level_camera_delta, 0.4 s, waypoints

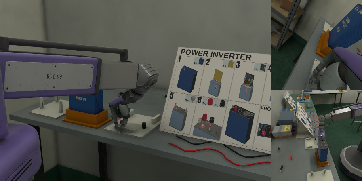R -69 510 1233, 0 100 0, -77 0 63, 0, tips 15 38 121, 16 61 122, 7 33 80, -8 29 71, -17 31 63. Base. Camera 535, -1 29 96, 100 2 0

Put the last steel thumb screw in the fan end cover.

R498471502t501506498i501496499m500500497r500500497l501500499 B500500500
